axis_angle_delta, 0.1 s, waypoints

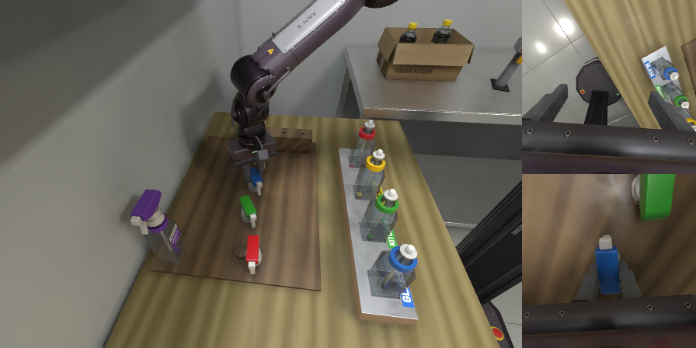R 369 -644 54, 0 0 -100, 90 -43 0, 24. L 441 -51 385, 0 0 -100, 0 -100 0, 110. Base. Camera 723 -284 562, -52 -49 -70, -67 74 -2

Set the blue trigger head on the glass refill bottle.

right position: 0.0 0.0 0.4; rotation: 0.57 0.31 0.76 0.3; gripper: 0.0
left rotation: -0.70 -0.70 0.11 0.1
base: 0.0 0.0 0.0
